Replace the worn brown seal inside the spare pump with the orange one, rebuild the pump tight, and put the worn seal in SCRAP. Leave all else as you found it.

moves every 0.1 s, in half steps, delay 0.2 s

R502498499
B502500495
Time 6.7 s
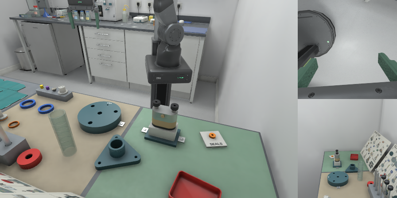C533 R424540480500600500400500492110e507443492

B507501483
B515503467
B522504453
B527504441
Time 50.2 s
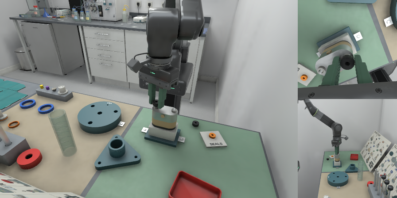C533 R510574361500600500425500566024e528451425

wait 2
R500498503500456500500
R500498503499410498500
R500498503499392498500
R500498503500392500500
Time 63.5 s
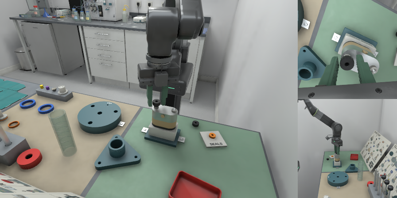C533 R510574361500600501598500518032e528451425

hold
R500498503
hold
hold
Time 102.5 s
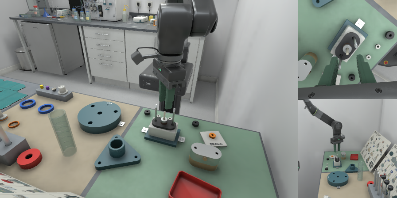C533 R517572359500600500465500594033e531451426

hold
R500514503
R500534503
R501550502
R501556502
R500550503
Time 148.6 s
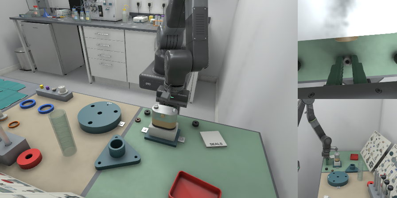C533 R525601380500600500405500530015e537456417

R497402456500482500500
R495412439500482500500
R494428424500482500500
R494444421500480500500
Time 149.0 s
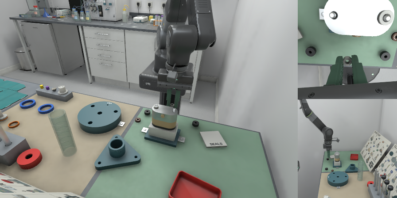C533 R525581373500600500401500516015e534449430

R495470439500480500500
R498494463500484500500
R499504483498490501500
hold
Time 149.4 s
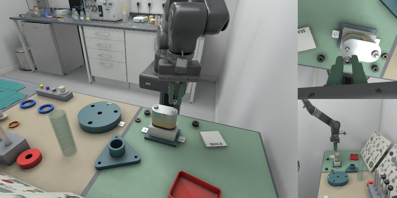C533 R524571358500600500400500502015e534451426

hold
hold
R500504503
R498510501
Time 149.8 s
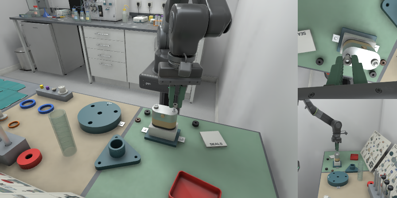C533 R524572356500600500400500499015e534451425

R498516501
R498516501
R500516503
R500514503
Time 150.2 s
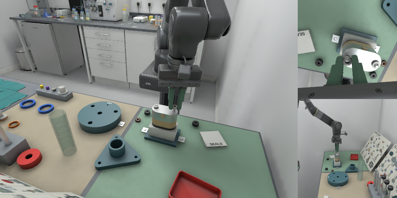C533 R523574356500600500400500499015e534452423

hold
hold
hold
R500500503500500500512
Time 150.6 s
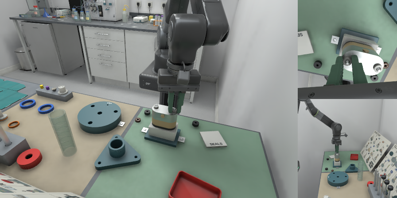C533 R524577356500600500400500499015e534453422

hold
hold
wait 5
R498474504500488500500
R494452508500474500507
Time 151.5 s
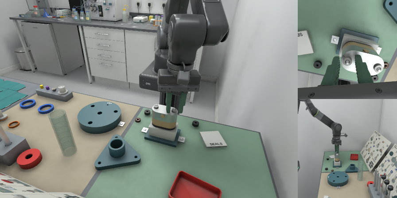C533 R524577356500600500400500499027e534453422

R480460529499468498500
R465486555500468500500
R452512577500470500500
R444530586500470500500
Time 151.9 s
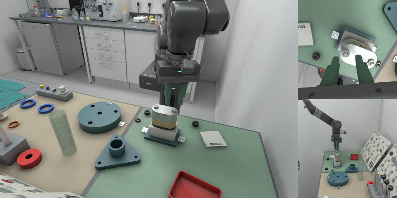C533 R521570361500600499402500481034e532449430

R443546587500470500500
R447556583500470500500
R455570571500470500500
R465580555501468502500
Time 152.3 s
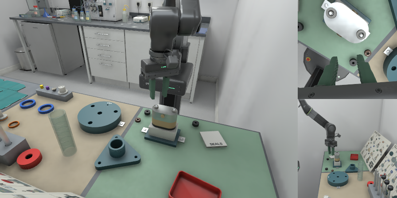C533 R509578378500600499409500459034e527447434

R480574532501468502500
R492556515500472500500
R497530505500482500500
R500508503
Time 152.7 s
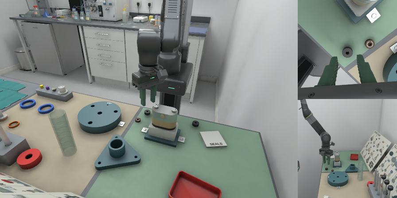C533 R503593388500600500421500439034e523453423

hold
hold
hold
hold
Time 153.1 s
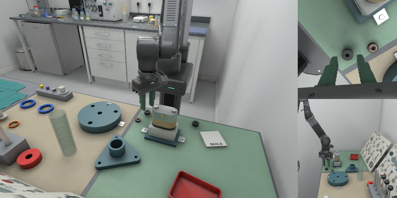C533 R503596388500600500424500435034e523453422

R500500500
hold
hold
R501498502
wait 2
R501526502
R501550502
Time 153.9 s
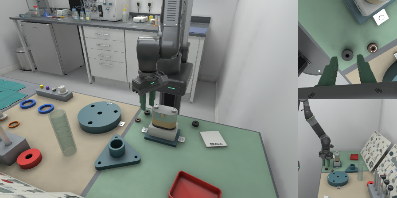C533 R503596388500600500424500435034e523453421

R500544500
R500522500
hold
hold
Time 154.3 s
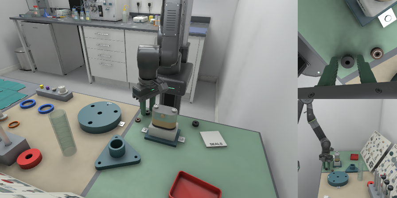C533 R503604388500600500424500435034e522458413

R500498503500500500466
hold
hold
hold
hold
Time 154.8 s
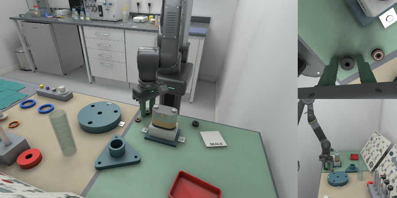C533 R503604388500600500424500435034e522459413

hold
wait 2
R501478502500484500500
R500452500500468500500
R502428493500462500500
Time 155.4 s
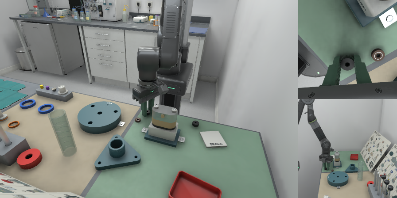C533 R503604388500600500425500434024e522457415

R504414483500462500500
R510412465500460500500
R513420450500460500500
R517432436500462500500
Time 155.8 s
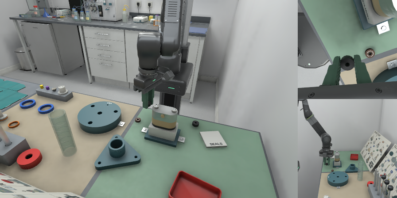C533 R504588385500600500447500415024e525449429

R519442426500462500500
R519452426500462500500
R517462431500462500500
R513482450499462498500
